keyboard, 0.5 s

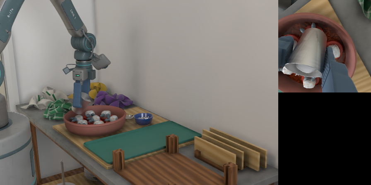R -242 511 1677, -6 100 1, 30 1 95, 58. Base. Camera 622, -1 28 96, 100 4 0

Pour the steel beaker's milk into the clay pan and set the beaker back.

> a2 f3 w1 i4 j12 x14
